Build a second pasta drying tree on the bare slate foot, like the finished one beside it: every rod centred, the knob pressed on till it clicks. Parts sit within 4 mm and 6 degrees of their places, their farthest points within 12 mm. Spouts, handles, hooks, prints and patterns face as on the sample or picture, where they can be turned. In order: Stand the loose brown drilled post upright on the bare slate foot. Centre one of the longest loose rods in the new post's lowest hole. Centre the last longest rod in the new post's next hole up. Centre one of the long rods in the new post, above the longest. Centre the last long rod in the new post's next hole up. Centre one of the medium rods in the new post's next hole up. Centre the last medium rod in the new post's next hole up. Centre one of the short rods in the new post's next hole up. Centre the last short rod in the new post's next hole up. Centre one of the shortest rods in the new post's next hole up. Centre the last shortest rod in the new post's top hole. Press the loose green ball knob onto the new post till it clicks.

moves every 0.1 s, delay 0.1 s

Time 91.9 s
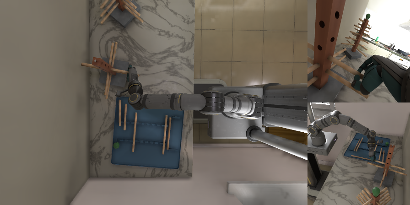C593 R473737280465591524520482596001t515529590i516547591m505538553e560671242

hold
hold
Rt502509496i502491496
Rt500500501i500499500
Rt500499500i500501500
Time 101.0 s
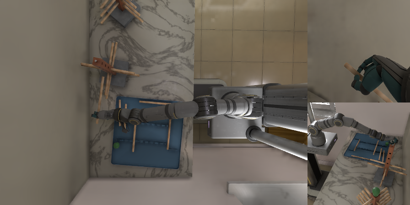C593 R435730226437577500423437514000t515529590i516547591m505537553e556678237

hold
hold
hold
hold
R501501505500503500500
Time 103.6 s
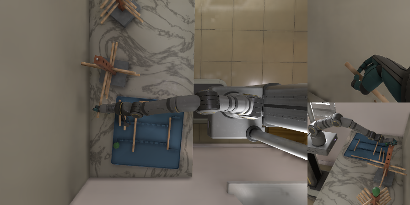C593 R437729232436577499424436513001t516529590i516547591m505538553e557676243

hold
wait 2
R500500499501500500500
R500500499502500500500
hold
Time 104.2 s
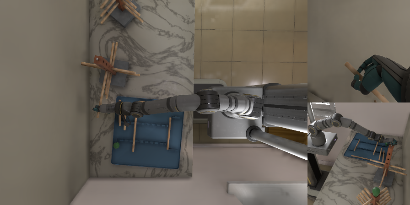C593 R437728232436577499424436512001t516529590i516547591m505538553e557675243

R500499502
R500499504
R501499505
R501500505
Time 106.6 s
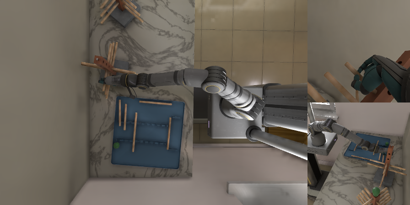C593 R444730266436577502423436509001t515529590i516547591m505538553e564675264

hold
hold
Rt500508497i502490494
Rt499500500i500499500
Rt500499500i500501500
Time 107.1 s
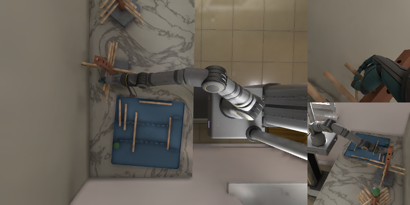C593 R444730267436577502423436509001t515529590i516547591m505538553e564676265

Rt500499499i499502500
Rt500499499i499502499
Rt500498500i499502500
Rt499495500i499507499m500499504
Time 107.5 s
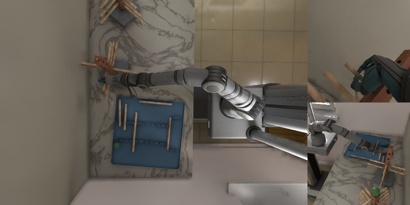C593 R444730267436577502423436509005t515526590i515550591m505538553e564675265

Ri499506500m500498506
Rt500499500m500498506
Rm500500505
R505495497m500501504
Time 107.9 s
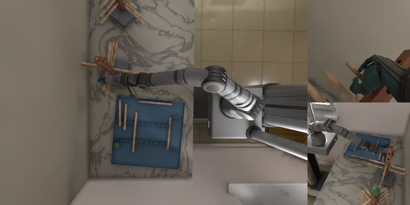C593 R444730267436577502423436509010t515523590i514556591m505536559e564676265

R514486491
R525481482498499498500
R535483473496498495500m500500501
R540493465494497493500i500499500e525466494
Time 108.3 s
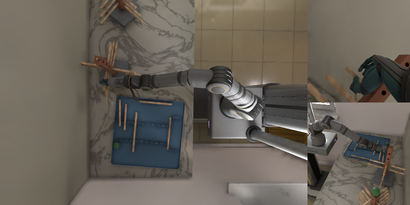C593 R449726263437578500423437510010t515524590i514556591m505537562e567670264

R540506460494496492500e521474493
R539518458493496492500
R536526457493496491500
R534530458493496491500
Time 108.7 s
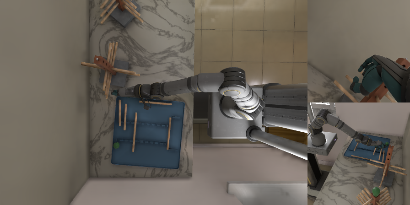C593 R463728249444582492417445511010t515524590i514555591m505537562e574660261

R532533459493495491500
R530537461493496491500
R528540462493496491500
R526542463493496491500
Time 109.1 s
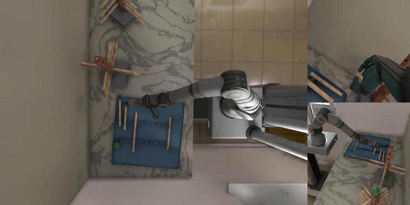C593 R474740234454587482411455511009t515524590i514555591m505537562e575658259

R523543465494496491500
R518542470494496492500
R512539477495497493500
R506533485496497494500
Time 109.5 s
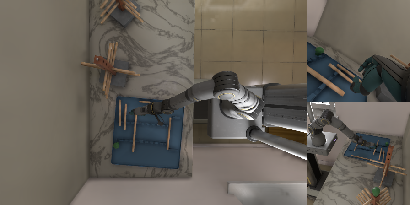C593 R482755222463589474407465510009t515524590i514555591m505537562e570663258

R502527491497498496500
R500520495498499497500
R499515498499499498500
R498509499
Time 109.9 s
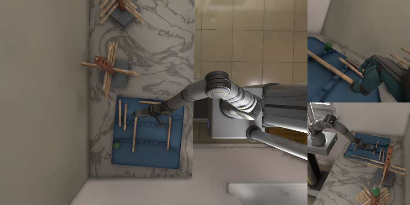C593 R483764219468590470405469509009t515524590i514555591m505537562e565670259

hold
hold
hold
R497509500499500500500
R494518499
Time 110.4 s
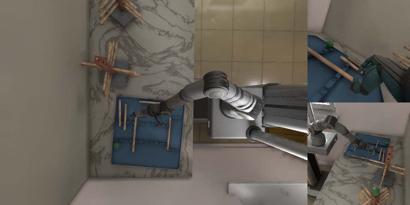C593 R483766218469590470405470508009t515524590i514555591m505537562e564672259

R492523499
R493520500
R496513500
hold
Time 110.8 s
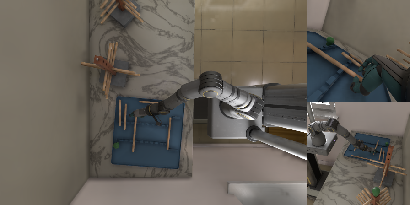C593 R481772218469590469405470509009t515524590i514555591m505537562e561678260

hold
hold
Rt500502500i501497500
Rt500504500i501495500
hold
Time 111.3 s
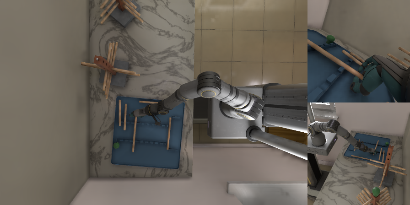C593 R480774218469590469405470509009t515524590i515555591m505537562e560679260

Rt500503500i500495500
Ri500495500
Rt500497500i500497500
Rt500504497i501495496m500500499
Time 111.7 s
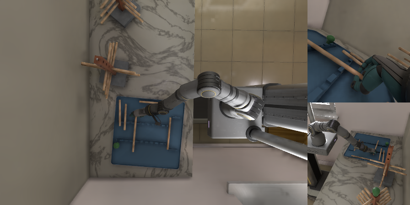C593 R480774218469590469405470509003t515527590i515549592m505537562e560679260

Rt501512493i502489492m500500497
R500498501t502518490i503485489
R500489501i502486491m500500497
R501477501500501500500t501517491i500484489m500500497
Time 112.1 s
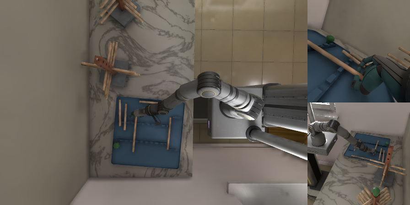C593 R480774218469590469405470509002t516528589i519548591m506537560e560679260

R503466502500507499500e512471491
R505461504500513499500m500500497e516462481
R509459508500519498500t503517491e520458474
R512459513500522498500e524458470
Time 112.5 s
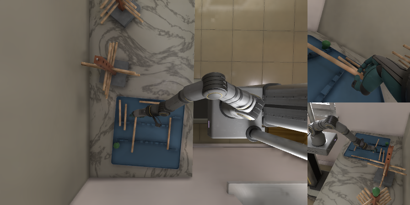C593 R481764218468590471405471515000t514529589i516547591m506537557e564670257

R515461516500523498500m500500498
R517463518499523498500
R518465521499524498500
R519466522499524498500m500501498
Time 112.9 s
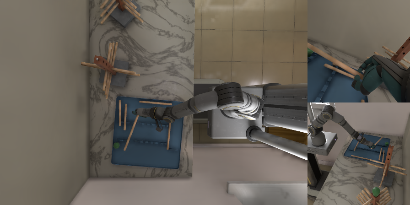C593 R486751223463591480412473539000t514529590i516547591m506537554e572657247

R520468524499524498500
R521469525499524498500
R522471527499524498500
R523473527499524498500
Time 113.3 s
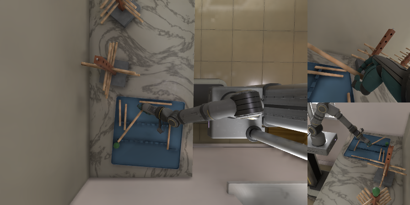C593 R492740232460591489426475563001t514529590i516547591m506538552e583648241

R523475529499524498500
R523477530499524498500
R524479531499524498500
R524480532498524498500
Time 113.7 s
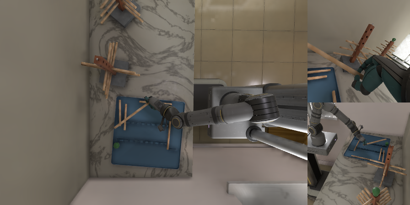C593 R500731241460592499447478582001t514529590i516547591m506538552e592643239

R524482534498524498500
R523485535498523498500
R522488536498523499500
R520491538498524499500
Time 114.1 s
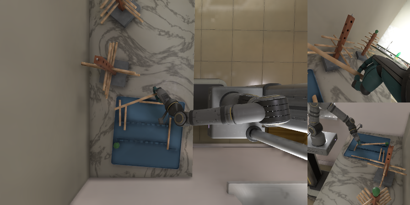C593 R509724253463593508471481594001t514529590i516547591m506538552e599641238

R517494539498524499500
R512498540499523499500
R503501535499521499500
R494503529499518500500
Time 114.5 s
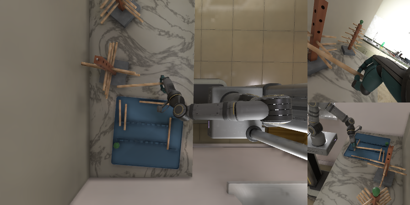C593 R516722266467593515498483599001t514529590i516547591m506538552e600641239

R486503520499513500500
R483502512499509500500
R484501506500505500500
R487500503
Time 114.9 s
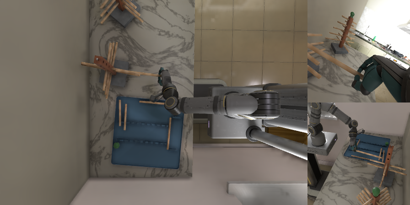C593 R513723274471594519516485598001t514529590i516547591m506538552e592644242

hold
hold
R499500501
hold
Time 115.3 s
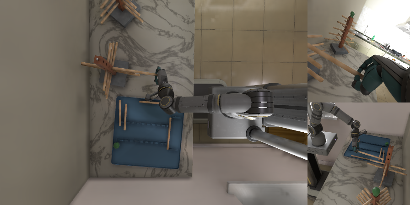C593 R509723275471594520518484597001t514529590i516547591m506538552e589645243

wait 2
R496500499500501503500
R492500498500503505500
R491500499
R492500500
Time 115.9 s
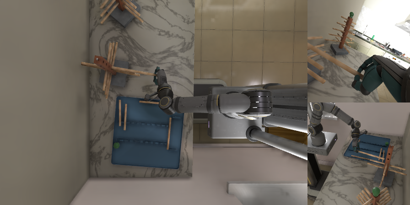C593 R508723275468592521520485597001t514529590i516547591m506538552e588645243

R495500501
R496500501t504517490
R495500501
R495500501
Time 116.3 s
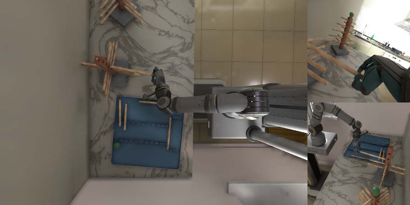C593 R506723275468592521521485597001t514529590i516547591m506538552e586646243

R494500501
R494500502
hold
R496499501
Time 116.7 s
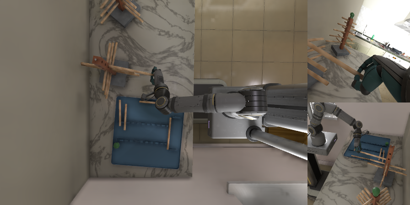C593 R504723275468592521521485597001t514529590i516547591m506538552e585647244

hold
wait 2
R501500501
R505500501
R508500500
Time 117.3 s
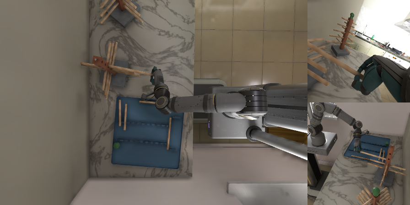C593 R504723275467592521521485597001t515529590i516547591m506538552e585647244

R508500500501500500500
R506500500
R503499500
hold
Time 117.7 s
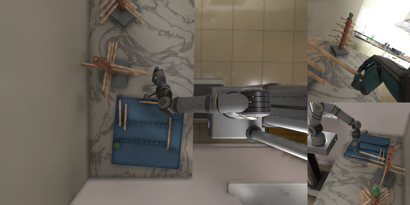C593 R507723275467592522521484597001t515529590i516547591m506538552e587646243

hold
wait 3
R500501500
hold
hold
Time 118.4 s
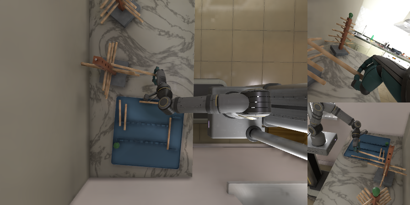C593 R507723275467592522521484596001t515529590i516547591m506538552e587646243

hold
R499499500500499498500
R498498500499497497500
R497498500499496496500
R496497500499496497500
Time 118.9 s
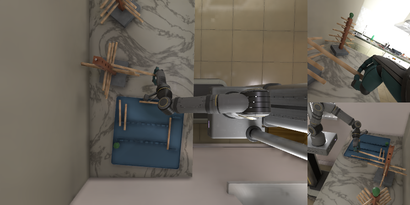C593 R507723275469593522520484597001t515529590i516547591m506538552e587646243

R496498500
R495499500
R496500501
R496500501
